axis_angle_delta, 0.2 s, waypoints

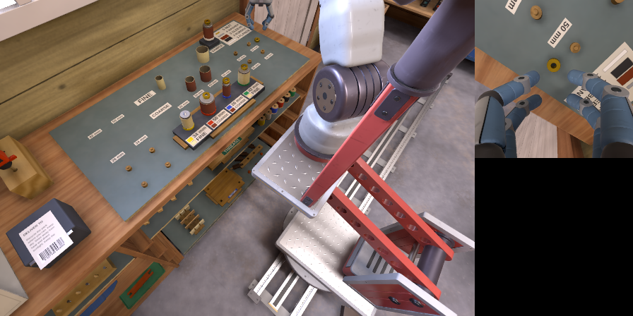R 792 -348 898, 0 0 -100, 78 62 0, 35, tips 18 -25 147, 18 26 147, -18 25 146, -18 -25 146. Base. Camera 237 460 1444, 31 -38 -87, -77 -64 1

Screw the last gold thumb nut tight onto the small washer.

position: 0.0 0.0 -1.3; rotation: -0.67 -0.67 0.31 0.1; gripper: 3.3; thumb: 0.0 0.1 0.0; index: 0.0 -0.2 0.0; middle: 0.0 -0.2 0.0; ring: 0.0 0.2 0.0
base: 0.0 0.0 0.0
